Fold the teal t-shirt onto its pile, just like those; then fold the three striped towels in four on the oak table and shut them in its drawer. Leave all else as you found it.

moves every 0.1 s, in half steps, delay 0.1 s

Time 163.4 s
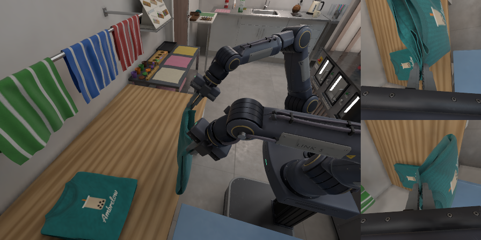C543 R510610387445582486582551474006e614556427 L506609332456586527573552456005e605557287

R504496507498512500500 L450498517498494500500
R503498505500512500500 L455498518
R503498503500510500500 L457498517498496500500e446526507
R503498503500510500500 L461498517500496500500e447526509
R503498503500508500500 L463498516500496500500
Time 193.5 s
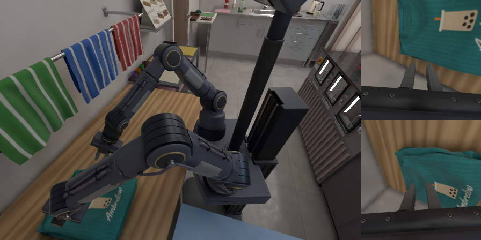C543 R412660358450584478587547484020e491567412 L402660303454588509587547484020e495566308

B463487433
B462487431
B463487434
B467488442
B475491455
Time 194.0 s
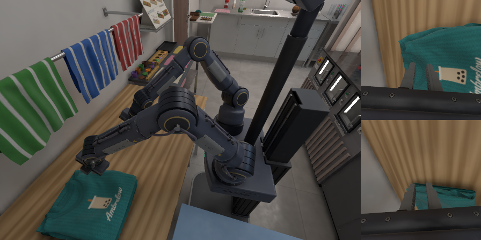C543 R431660399446584490581547464020e518567432 L408659347457588519581547464020e499566330

B485495473
hold
hold
hold
hold
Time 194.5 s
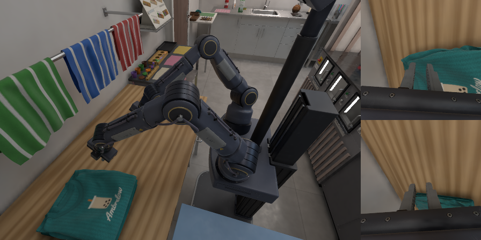C543 R437660409446584493578547459020e530567439 L411660359458588521578547459020e502566339

hold
hold
hold
R499496504499500504540 L499496504499500504540
R497494505495498507500 L496494509498498511500
R494492508494498512500 L494492512499498515500
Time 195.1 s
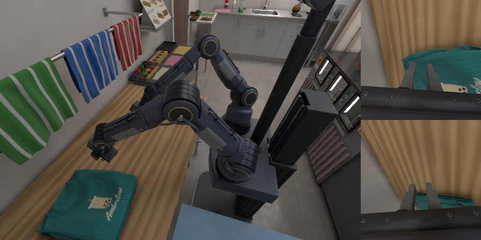C543 R438660409445583493578548459020e530567438 L411660359457588521578548459020e502566338

R492492510492496512500 L493492514499496515500
R490492509493496514500 L489492515499496515500
R488492511493496514500 L488492517500496516500
R488492511493494516500 L488490519501498520500
R488490511494492518500 L490490519501496522500
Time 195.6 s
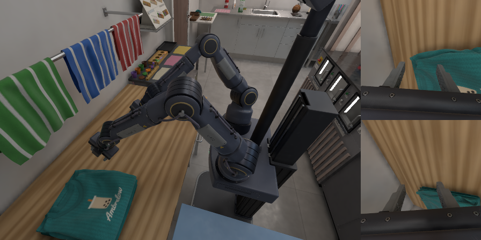C543 R435658411438577487574553458060e531566441 L409658362447583519573556460060e504565341

R487488513492492518500 L488488521501496522500
R485486514492492520500 L486486522501496522500
R485488516492492520500 L486486522501496524500
R487488513495492522500 L489486523502498526500
R488486517493492524500 L489486525504498526500
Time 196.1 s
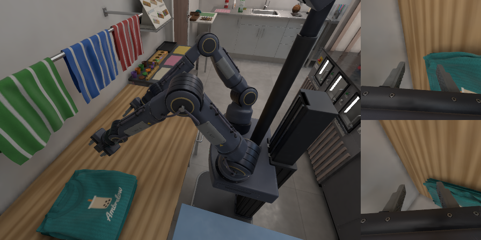C543 R430655414427564477567562459060e531567445 L404655368430570517561570463060e504564345

R487484513493490524500 L488482527504498528500
R486482518496490526500 L488482527504498528500
R488482517496488526500 L490482529505498530500
R489482517496488528500 L490482529507498529500
R490482519496490528500 L492480528507498529500
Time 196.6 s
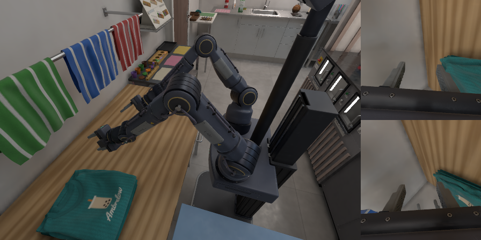C543 R426652418418546467556573461060e529569448 L401652374415550518543584466060e503566347

R488482519497490530500 L493480530509500529500
R490482521498490529500 L495478530509500531500
R490480521499492531500 L495478530509500531500
R493478522499492531500 L497478531509500531500
R493478524499492533500 L497478531511502530500
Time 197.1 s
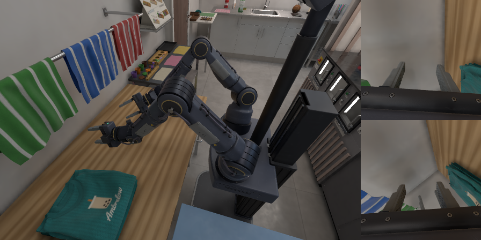C543 R423647423412523458540584463060e525574453 L398647382405525519519594472060e498570350

R493478524499494533500 L498476529512502532500
R493480524499498533500 L500478529512502532500e478534528
R494478526499500533500 L505478530513504530500e480534529
R496478528500504535500 L507478531513504530500
R497478531500508535500 L507478529513504528500
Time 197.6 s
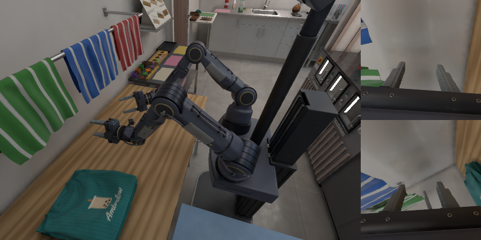C543 R421643428411500455519591463060e521581458 L397642389402500522495598480060e493578356

R497476533502512536500 L506478527513504528500
R498478535502516534500 L508478525515504527500
R500478535504520534500 L510480524515504527500
R500480535503522532500 L511482522514504525500
R502482534505524532500 L513484520512506524500
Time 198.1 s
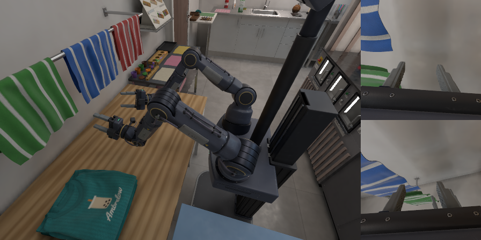C543 R419637438411471465484592464060e516590461 L398637397407471524469595492060e488586361

R502482534505526530500 L513484520511506522500
R504484534506528527500 L512484518511504522500
R506484534506528525500 L512484518513504520500
R506486534506530525500 L512488516511504520500
R505486532507532523500 L512488516511504520500
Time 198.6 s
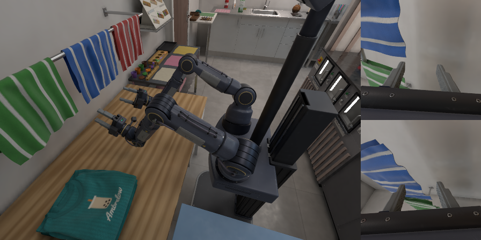C543 R419633447415449483454585476060e512597461 L401633402416451524450587503060e485595365

R507488531507532521500 L511488514510504518500
R509488531506532519500 L513488513512506518500
R509490531508534519500 L513488513510506518500
R509490529508534517500 L513490513510504516500
R510490526507534515500 L513490511509504514500
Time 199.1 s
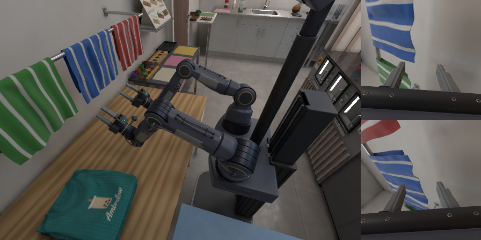C543 R420630455424435503435576497060e509604459 L403630406426436522437577513060e483602368

R510490524505530513500 L512490509509504514500
R509492521507528511500 L512492508507504513500
R508494517506524509500 L510494506507504511500
R506496509503516505500
L504496501
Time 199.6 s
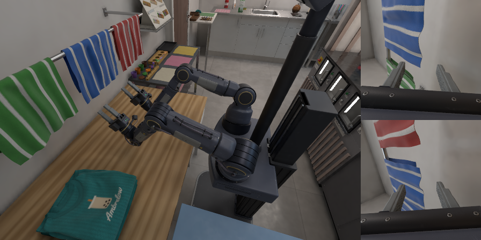C543 R421629461433427516429568517060e507609458 L405629408434427520430569520060e482608371

hold
hold
hold
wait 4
R494490499 L494490501
R484480504 L486480501
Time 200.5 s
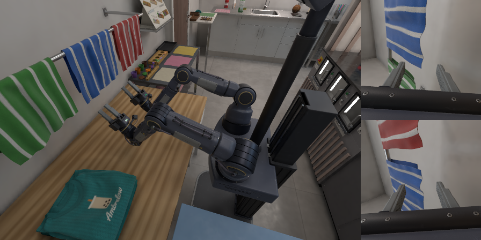C543 R421628462436426519429567521060e507610457 L406628409436426519429567521060e482608371

R477468505 L476472503
R471462507 L472466502
R467458508 L468462503
R467458510 L466460504
R467458510 L466462506
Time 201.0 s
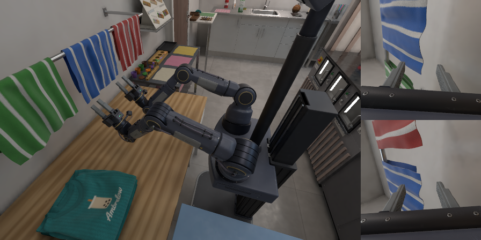C543 R414620464436426519429567521060e507608457 L398621410436426519429567521060e482607370

R469462507 L470466505
R475466506 L474470504
R482476504 L482476502
R490484502 L490484500
hold
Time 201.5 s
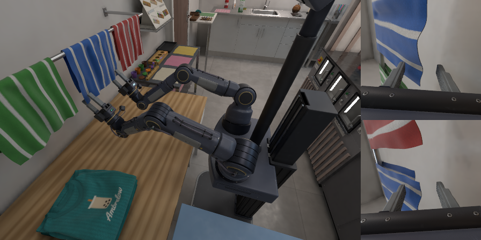C543 R406612465436426519429567521060e507608456 L391613411436426519429567521060e481607369

R502498500
hold
R504498499500500500460 L504498499500500500460
R504498499500500500460 L504498499500500500460
R504498499500500502460 L504498499500500500460
R502498500
R502498500500500500460 L502498500500500500460
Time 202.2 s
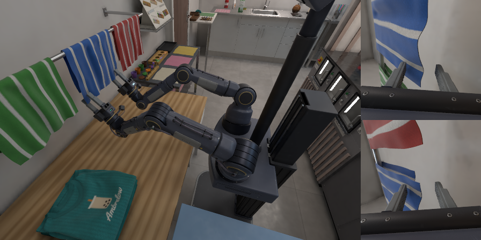C543 R406612465436425519429567521047e507608456 L391613411436426519429567521049e481606369

R502498500500500500460 L502498500500500500460
L502498500500500500473
R504498499
hold
hold
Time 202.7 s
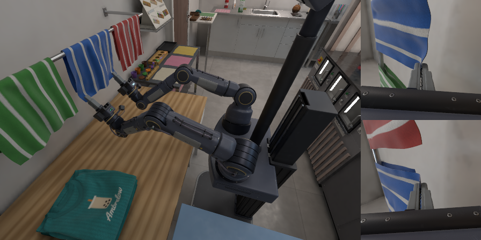C543 R406612465436425519429567521002e507609455 L391613411436426519429567521002e481606369

hold
R502498500
L504498499
hold
hold
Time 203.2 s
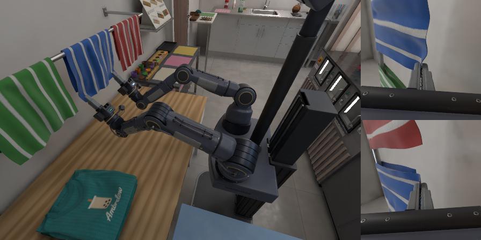C543 R406612465436425519429567521002e507608456 L391613411436426519429567521002e481606369

hold
hold
hold
hold
hold
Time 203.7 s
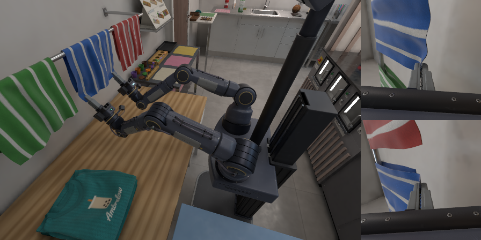C543 R406612465436426519429567521002e507608456 L391613411436426519429567521002e481606369

hold
hold
R514494497500500498500 L511494495e505492505
R523490493499500496500 L522488491500500498500
R535484490499500496500 L532482488499500496500
R538482487499500496500 L536478488499500494500
